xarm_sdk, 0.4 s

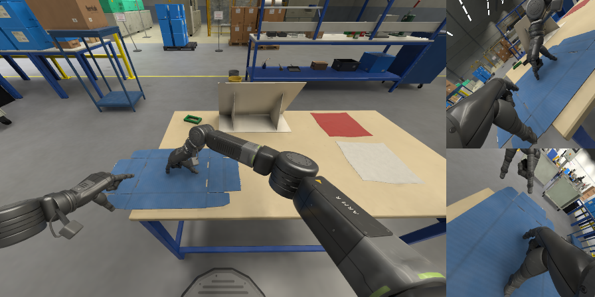R 509 180 12, 1 1 -100, -1 100 1, 77, tips 15 -17 120, 15 106 123, 6 44 74, -10 40 66, -21 39 59. L 386 349 69, 33 -11 -94, -88 33 -35, 71, tips 15 12 123, 15 -105 124, 6 -43 74, -10 -40 66, -21 -39 60. Base. Head 0 39. Camera 122 3 531, 72 0 -70, 0 -100 0
right.set_servo_cartesian([509.3, 179.9, 11.7, 179.4, 0.4, -179.7])
right.set_gripper_position(678)
right.move_thumb(14.8, -16.5, 120.1)
right.move_index(15.3, 106.5, 122.8)
right.move_middle(5.9, 43.6, 74.2)
right.move_ring(-9.9, 40.1, 66.4)
right.move_little(-21.4, 39.5, 59.2)
left.set_servo_cartesian([385.5, 349.2, 69.0, -159.4, 0.8, -110.0])
left.set_gripper_position(633)
left.move_thumb(15.3, 12.2, 123.0)
left.move_index(15.1, -105.2, 123.8)
left.move_middle(6.0, -43.3, 74.3)
left.move_ring(-10.2, -40.0, 65.8)
left.move_little(-21.3, -38.6, 60.1)
base.move(0.0, 0.0, 0.0)
head.move(0.0, 39.1)

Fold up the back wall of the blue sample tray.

right.set_servo_cartesian([508.1, 179.7, 8.7, 179.9, 0.2, -179.6])
right.set_gripper_position(637)
right.move_thumb(15.0, -16.3, 120.8)
right.move_index(16.3, 98.2, 125.6)
right.move_middle(5.8, 43.7, 74.2)
right.move_ring(-9.9, 40.1, 66.6)
right.move_little(-21.2, 39.5, 59.1)
left.set_servo_cartesian([385.6, 349.3, 68.9, -159.5, 0.8, -110.0])
left.set_gripper_position(631)
left.move_thumb(15.3, 12.4, 123.6)
left.move_index(15.9, -105.7, 124.2)
left.move_middle(6.3, -43.3, 75.0)
left.move_ring(-10.3, -40.0, 65.8)
left.move_little(-21.0, -38.6, 59.9)
base.move(-0.1, 0.1, 0.0)
